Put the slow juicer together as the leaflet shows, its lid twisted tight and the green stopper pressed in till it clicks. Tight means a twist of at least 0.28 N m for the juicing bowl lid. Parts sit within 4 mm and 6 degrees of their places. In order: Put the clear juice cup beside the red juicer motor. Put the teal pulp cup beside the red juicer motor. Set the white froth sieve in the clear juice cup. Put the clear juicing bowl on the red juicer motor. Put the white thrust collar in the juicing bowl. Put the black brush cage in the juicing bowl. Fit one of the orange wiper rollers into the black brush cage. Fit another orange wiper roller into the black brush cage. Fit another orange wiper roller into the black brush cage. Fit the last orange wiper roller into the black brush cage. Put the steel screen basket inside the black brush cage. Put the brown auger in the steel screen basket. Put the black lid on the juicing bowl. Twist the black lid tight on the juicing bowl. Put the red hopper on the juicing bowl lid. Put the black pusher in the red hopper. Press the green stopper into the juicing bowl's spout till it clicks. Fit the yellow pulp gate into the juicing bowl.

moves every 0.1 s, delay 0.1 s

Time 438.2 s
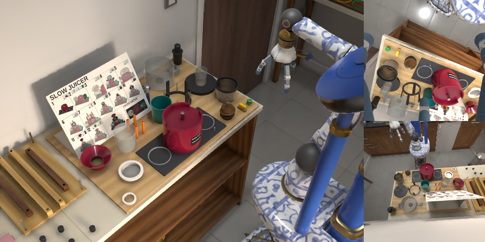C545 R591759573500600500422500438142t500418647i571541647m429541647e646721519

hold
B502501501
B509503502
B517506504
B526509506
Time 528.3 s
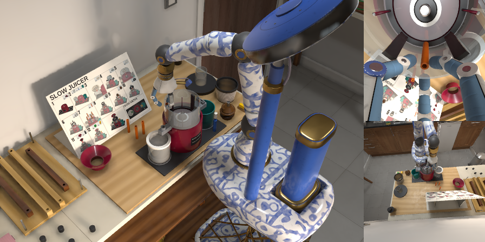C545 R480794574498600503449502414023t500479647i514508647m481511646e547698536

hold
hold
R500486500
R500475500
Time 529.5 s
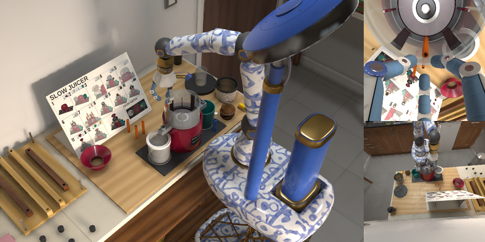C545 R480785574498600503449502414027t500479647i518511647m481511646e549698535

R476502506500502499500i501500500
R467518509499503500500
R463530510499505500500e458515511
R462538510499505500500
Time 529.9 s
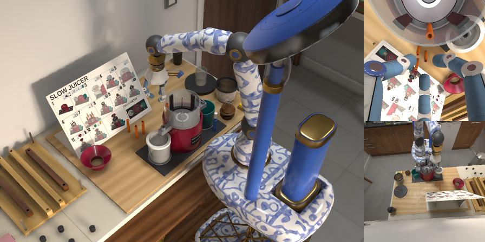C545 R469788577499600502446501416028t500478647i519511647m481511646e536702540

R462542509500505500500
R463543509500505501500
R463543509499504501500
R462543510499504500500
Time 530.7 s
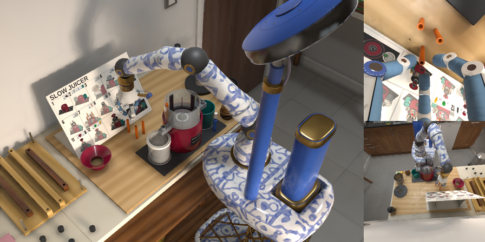C545 R440821585501600500435501424028t500478647i519511647m481511646e504726551

R496504501
hold
hold
R501506498500500501500
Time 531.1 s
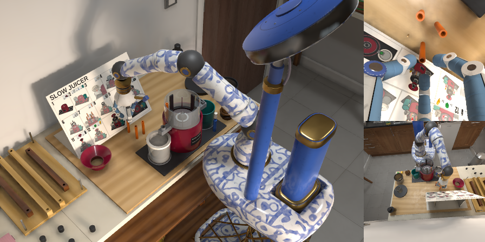C545 R438823585501600500435501424028t500478647i519511647m481511646e504727551

R501513497
R501517498
R500517499
R500511500
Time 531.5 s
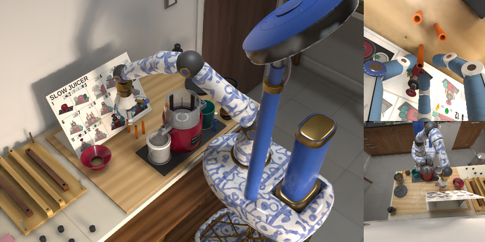C545 R438829584500600500435500424028t500478647i519511647m481511646e502728552

R501504500
hold
hold
Rt500506500m504498501
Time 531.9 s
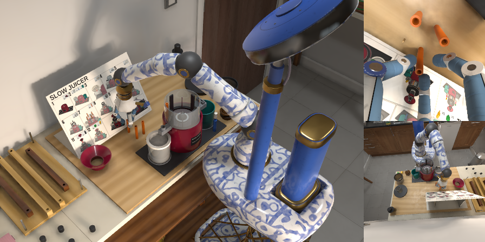C545 R438830584500600500435500424028t500478647i519511647m481511646e502729552

hold
Rt500507500
Rm505497499
hold
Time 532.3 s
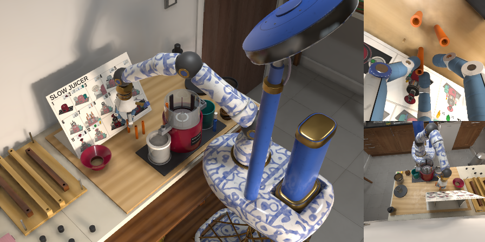C545 R438830584500600500435500424020t500486647i519511647m485509647e502729552

hold
Rt500501499m503498499
Rm505497499
Rt500502498m505496499
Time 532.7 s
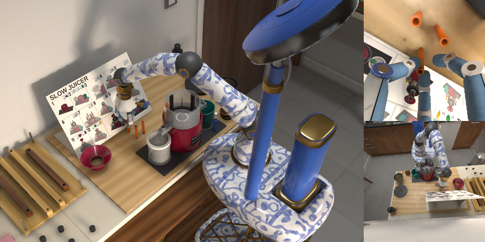C545 R438830584500600500435500424018t500486647i519511647m488508647e502729552

hold
Rt500503498m504495498
Rt500504498m502496497
R500498500
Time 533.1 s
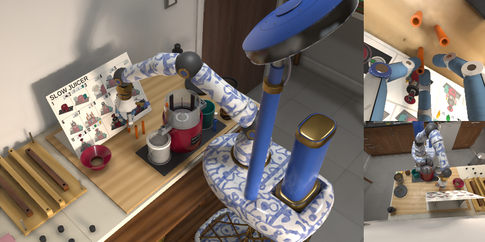C545 R438830584500600500435500424017t500486646i519511647m489507647e502729552

R500490500
R501480500500501500500
R503468499
R506458497500501500500
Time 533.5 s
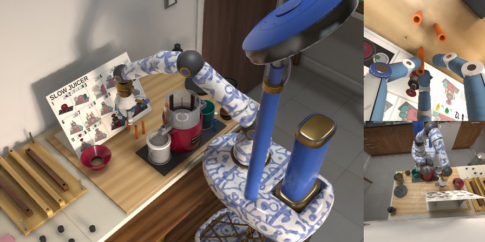C545 R439823584500600500434500425017t500486646i519511647m488507646e505725551

R513453494500502500500e520476488
R521454491500504500500
R526456488499505500500
R530456487499506499500
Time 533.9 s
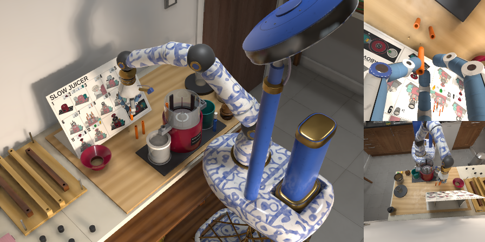C545 R446804581499600500431499428017t500486646i519511647m488507646e516714545

R532457486500506499500
R533458485500506499500
R533458485500506499500
R532458486500506499500
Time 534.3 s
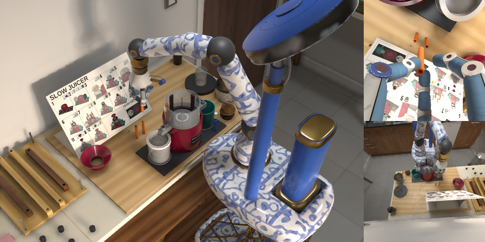C545 R460786574499600501424499434017t500486646i519511647m488507646e531704539

R533458485500506499500
R534459485499506499500
R536463484499507499500
R539467483500507499500
